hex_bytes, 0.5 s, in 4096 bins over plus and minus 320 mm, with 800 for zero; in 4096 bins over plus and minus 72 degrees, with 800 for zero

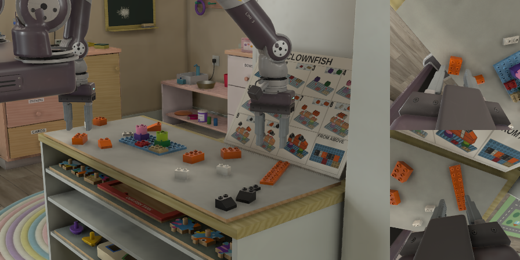R 178 383 1359, -1 100 0, 92 1 -40, 46. L -336 413 1645, 0 100 0, 99 0 -11, 46. Base. Camera 472, 0 25 97, 100 1 0

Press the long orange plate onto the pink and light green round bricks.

7E984C8A88038017F781F80080080080080080081A800800800
